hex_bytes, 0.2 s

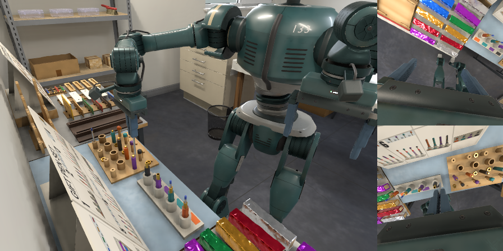R -154 372 592, -1 100 0, -61 -1 79, 4. L 260 254 387, 0 100 0, -80 0 60, 110. Base. Camera 1355, 1 51 86, 100 -2 0

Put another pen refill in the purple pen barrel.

7795FA7C780F7FD7F3FF8800800800800800800000800800800
